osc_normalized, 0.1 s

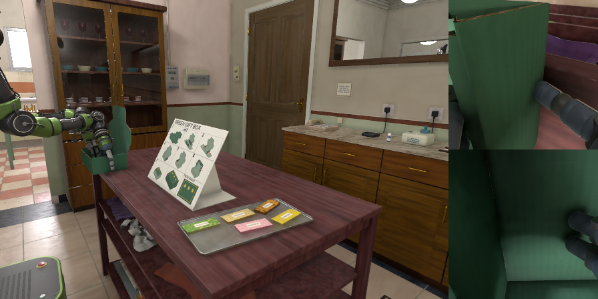R 502 -92 22, 10 -2 -99, -10 99 -3, 75, tips 0 -46 146, 12 47 147, -12 45 147. L 471 115 28, 15 -48 -87, 3 88 -48, 10, tips 0 17 143, 12 -10 144, -12 -9 144. Base. Camera 253 -1503 431, 54 81 -24, 84 -55 1

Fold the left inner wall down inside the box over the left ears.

[0.000, 0.000, 0.000, 0.000, 0.000, 0.000, -0.27, 0.000, 0.000, 0.000, 0.000, 0.000, 0.000, 0.000, 0.000, 0.000, 0.000, 0.003, -0.007, 0.061, 0.008, 0.014, 1.00, 0.000, 0.038, 0.013, 0.000, -0.025, 0.007, 0.000, -0.025, 0.013, 0.000, 0.000, 0.000]
